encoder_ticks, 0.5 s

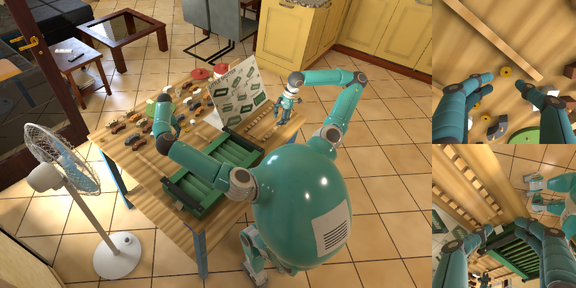R joints 148 95 -86 134 124 -82 -95, 357 -187 175, 5 19 -98, -97 24 0, 36, tips 0 -27 145, 12 26 146, -12 26 146. L joints 125 65 -93 65 -73 86 81, 643 296 58, -1 0 -100, 57 82 0, 37, tips 0 28 146, 12 -26 146, -12 -26 146. Torso joints 336. Base. Camera -371 607 1122, 58 -34 -74, -51 -86 0
3737,3129,1065,3577,3455,1110,963,36,0,-27,145,12,26,146,-12,26,146,3470,2784,986,2791,1212,3029,2974,37,0,28,146,12,-26,146,-12,-26,146,336,0,0,2048

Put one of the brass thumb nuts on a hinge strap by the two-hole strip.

3737,3129,1065,3577,3455,1110,963,37,0,-28,145,12,26,146,-12,26,146,3463,2793,998,2792,1204,3034,2838,37,0,28,146,12,-26,146,-12,-26,146,336,0,0,2048
